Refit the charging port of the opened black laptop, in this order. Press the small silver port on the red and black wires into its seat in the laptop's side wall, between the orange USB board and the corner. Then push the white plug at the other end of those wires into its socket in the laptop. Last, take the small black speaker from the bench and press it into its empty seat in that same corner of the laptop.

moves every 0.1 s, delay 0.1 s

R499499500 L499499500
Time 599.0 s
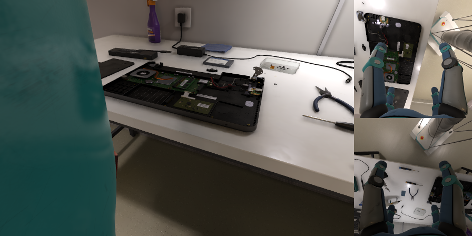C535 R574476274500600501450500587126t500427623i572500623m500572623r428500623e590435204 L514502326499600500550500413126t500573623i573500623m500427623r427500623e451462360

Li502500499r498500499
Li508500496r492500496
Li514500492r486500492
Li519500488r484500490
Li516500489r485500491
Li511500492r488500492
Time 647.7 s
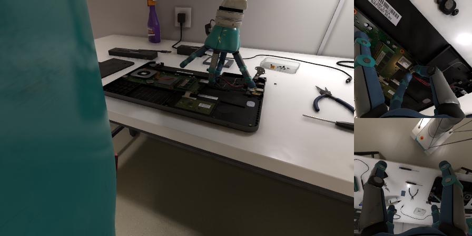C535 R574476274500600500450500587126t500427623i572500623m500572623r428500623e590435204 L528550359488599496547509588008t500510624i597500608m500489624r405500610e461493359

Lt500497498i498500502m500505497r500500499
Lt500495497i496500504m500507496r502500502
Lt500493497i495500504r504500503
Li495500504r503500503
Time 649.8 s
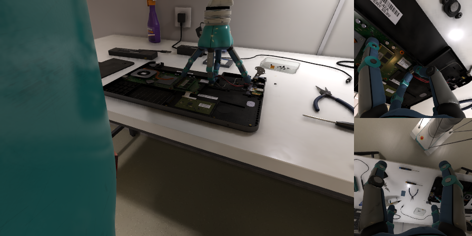C535 R574476274500600500450500587126t500427623i572500623m500572623r428500623e590435204 L527550360504599488543509590006t500510623i585500617m500490623r414500617e453492359

L499500500
L498500500
L498500500
L498500501
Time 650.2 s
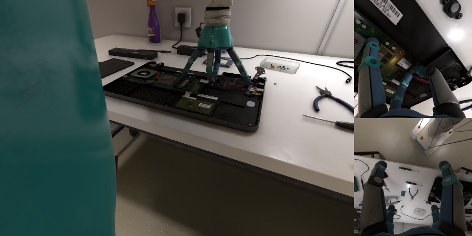C535 R574476274500600500450500587126t500427623i572500623m500572623r428500623e590435204 L527550360504599489543509590006t500510623i585500617m500490623r414500617e453492359

hold
L497501501
hold
hold
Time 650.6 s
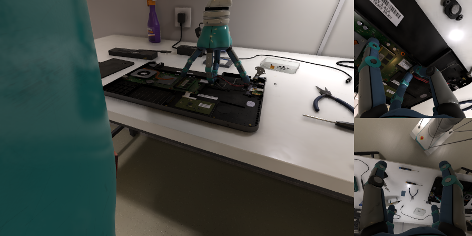C535 R574476274500600500450500587126t500427623i572500623m500572623r428500623e590435204 L526550360504599489543509590006t500510623i584500617m500490623r414500617e452492359

hold
L498500500500501500500
L498499500500501501500i499500500r499500499
L497499501499501501500t500496498
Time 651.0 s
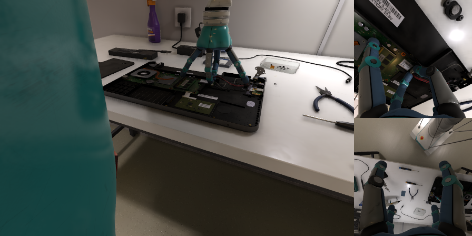C535 R574476274500600500450500587126t500427623i572500623m500572623r428500623e590435204 L526550361502599489544509589006t500510623i584500618m500490623r414500617e453492359

Li501500500m500505498
L497498501i501500499r501500500
Li501500499
L499498500i501500499
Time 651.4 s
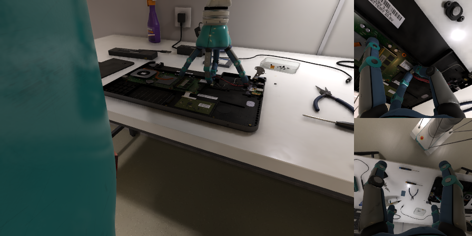C535 R574476274500600500450500587126t500427623i572500623m500572623r428500623e590435204 L525550361502599488544510589007t500510623i584500617m500490623r415500617e452491359

L501498499r499500500
L502498498
L502499498
hold
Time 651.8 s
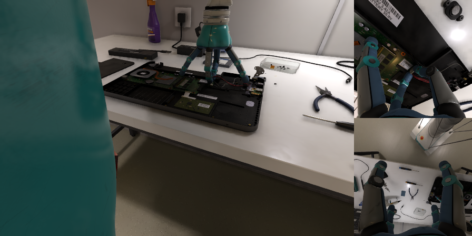C535 R574476274500600500450500587126t500427623i572500623m500572623r428500623e590435204 L526550360502599488544510589007t500510623i586500616m500489623r413500616e453492359

L501499499r498500499
hold
hold
L499499500r497500498
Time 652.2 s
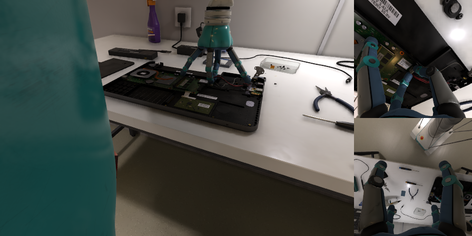C535 R574476274500600500450500587126t500427623i572500623m500572623r428500623e590435204 L527550360502599488544510589007t500510623i586500616m500489623r412500615e453492359

hold
hold
hold
L499499500
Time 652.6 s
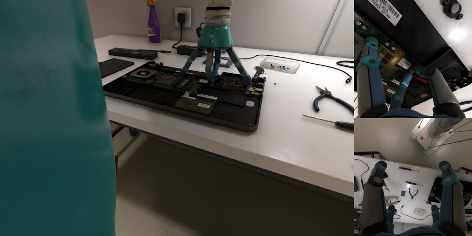C535 R574476274500600500450500587126t500427623i572500623m500572623r428500623e590435204 L527550360502599488544510589007t500510623i586500616m500489623r410500614e453492359

hold
L499500501499500501500
hold
L499500500
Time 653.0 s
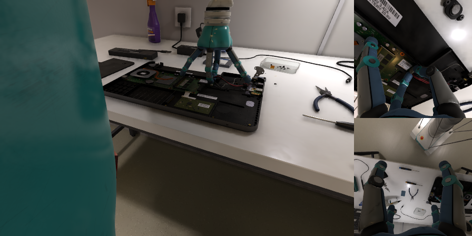C535 R574476274500600500450500587126t500427623i572500623m500572623r428500623e590435204 L526550361501599487544511589007t500509623i586500616m500490623r410500614e454492359

hold
hold
L499499499500501500500
L499499499501502499500
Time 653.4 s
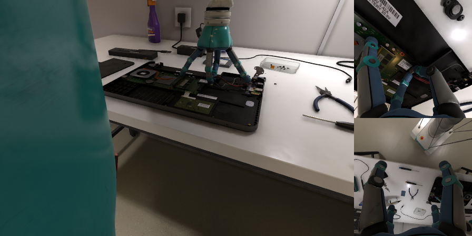C535 R574476274500600500450500587126t500427623i572500623m500572623r428500623e590435204 L526550361501599487545511589006t500510623i586500616m500490623r410500614e454492359

hold
hold
hold
hold
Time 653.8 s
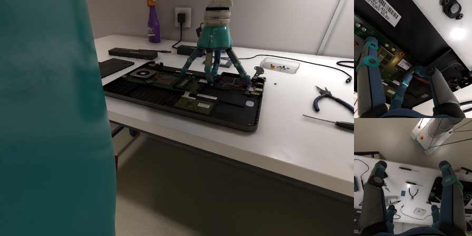C535 R574476274500600500450500587126t500427623i572500623m500572623r428500623e590435204 L526550361502599488546510588007t500510623i586500616m500490623r410500614e453492359

L500500500
hold
hold
L500499500499500500500
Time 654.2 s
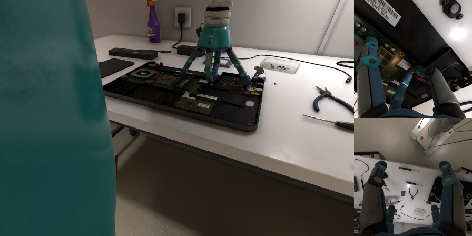C535 R574476274500600500450500587126t500427623i572500623m500572623r428500623e590435204 L526550361502599488546510588006t500510623i586500616m500490623r410500614e453492359

L500498499
L500498499499500500500
hold
hold
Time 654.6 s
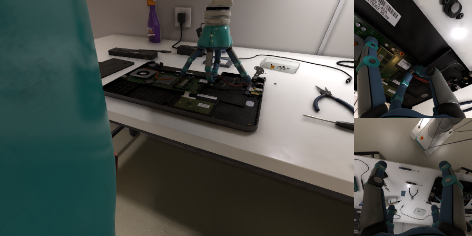C535 R574476274500600500450500587126t500427623i572500623m500572623r428500623e590435204 L526550360501599486546511588007t500510623i586500616m500490623r410500614e454492359

hold
hold
L500500500
L499501500
hold
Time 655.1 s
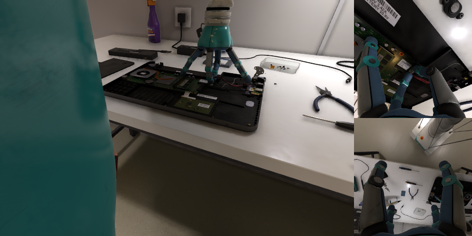C535 R574476274500600500450500587126t500427623i572500623m500572623r428500623e590435204 L527550361501599486546511588007t500510623i587500616m500490623r410500614e454492359

hold
Lt500497498i501500500r499500499
Lt500500499i504500497m500501499r497500497
Lt500502500i508500494m500498500r494500495
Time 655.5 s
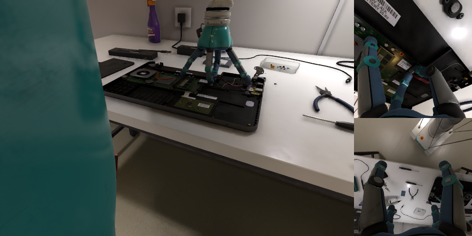C535 R574476274500600500450500587126t500427623i572500623m500572623r428500623e590435204 L526550361501599486546511588007t500510623i589500615m500490623r410500614e454492359

Lt500503500i507500494m500497500r493500494
Lt500503500i507500493m500496501
Lt500503500i503500497r497500497
Lt500503501i503500497r498500498
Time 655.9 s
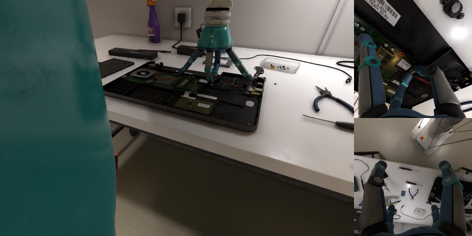C535 R574476274500600500450500587126t500427623i572500623m500572623r428500623e590435204 L526551361502599486546511588009t500512622i593500612m500489622r406500610e454492359

L500498499t500503501i502500498m500495502r498500498
L500497499501500500500i502500498r497500497
L499497500502500500500t500503501m500495502
L499495500506499500500i502500498
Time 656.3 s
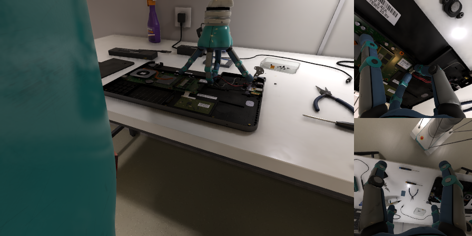C535 R574476274500600500450500587126t500427623i572500623m500572623r428500623e590435204 L526550360501599488546510588015t500514623i591500613m500485624r406500611e454492359

L498493499511497501500t500502501i502500498m500501500
L498493499510497501500t500500501
L499496500505499501500t500499500i503500497
L500498500t500498499
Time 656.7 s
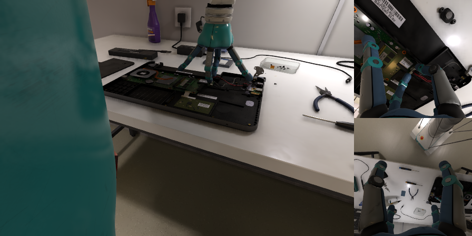C535 R574476274500600500450500587126t500427623i572500623m500572623r428500623e590435204 L526548361500600500543500590016t500515624i590500614m500486624r406500611e453490359

L500499499500500500500
hold
Lt500495500i506500494m500506499r498500498
L499498500t500496500
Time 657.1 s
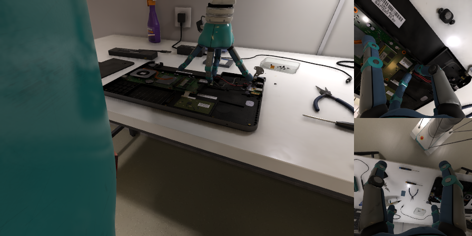C535 R574476274500600500450500587126t500427623i572500623m500572623r428500623e590435204 L526548361500600500543500590010t500511623i591500613m500488623r406500611e453490359

Lt500496500
Lt500495500m500505500
Lm500504500
Lt500496500m500504500
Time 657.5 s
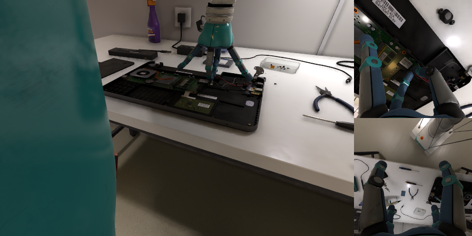C535 R574476274500600500450500587126t500427623i572500623m500572623r428500623e590435204 L526548361500600500543500590000t500506623i592500612m500493623r407500611e453490359

Lt500495500m500506501
Lt500495500m500506502
L500500499t500494500m500507501
L500504499t500497498m500507498
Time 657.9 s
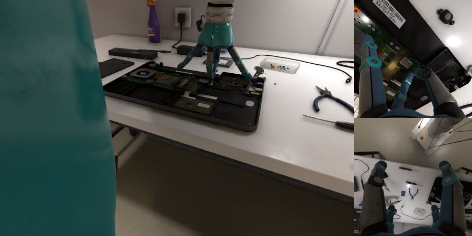C535 R574476273500600500450500587126t500427623i572500623m500572623r428500623e590435204 L526548361500600500543500590000t500504625i592500612m500496626r407500611e453490359

L499508499t500493496i502500498m500512495r499500499
L499509500t500492495i499500500m500513494r501500501
L499512500i499500501r502500502
L500515500i499500501r503500502
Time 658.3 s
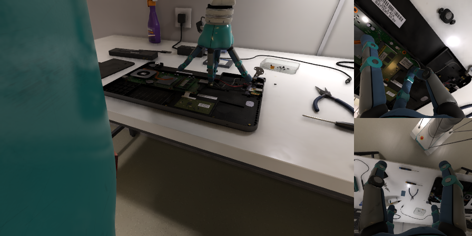C535 R574476273501600501450500587126t500427623i572500623m500572623r428500623e590435204 L526549361501600500543499590000t500505625i590500614m500498626r408500612e453491359

L500516500
Li499500500r502500501
Lr504500502
Lr505500503
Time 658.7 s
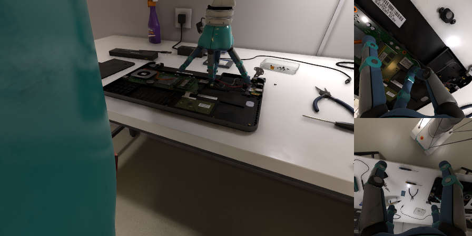C535 R574476274501600501450500587126t500427623i572500623m500572623r428500623e590435204 L526549361501600501543499590000t500506625i588500615m500498626r412500615e454491360

Li496500502r505500504
L500513501t500492496i498500502m500509496r502500502
L499508501t500500497i502500499m500500498r496500498
L499503501t500508498i508500494m500489498r493500494
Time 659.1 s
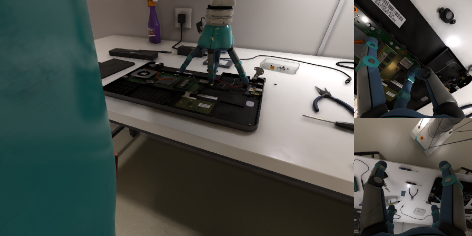C535 R574476274501600501450500587126t500427623i572500623m500572623r428500623e590435204 L526549361500600500543500590000t500506625i587500616m500498626r414500617e454491360

L500498501t500511498i508500493m500483498
L501489502t500511499i507500494m500483496
L501477504t500507500m500485496r496500496
L501472506t500502500m500495499
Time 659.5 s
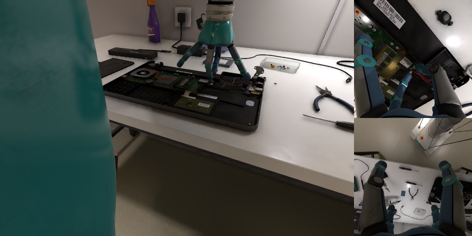C535 R574475273500600500450500587126t500427623i572500623m500572623r428500623e590434204 L526544361500600500543500590021t500517623i595500609m500483622r411500615e453488359

L502475508m500500501
L502482507
L500491503r496500497
hold
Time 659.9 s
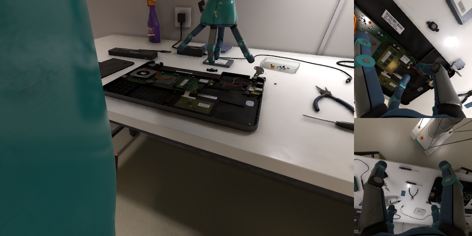C535 R574476274500600500450500587126t500427623i572500623m500572623r428500623e590434204 L527537364500600500543500590022t500517623i596500609m500482623r410500614e454485360

hold
L500499500r497500497
Lt500502501m500498501
Lt500516505m500484505r498500498
Lt500533505m500464505r498500498
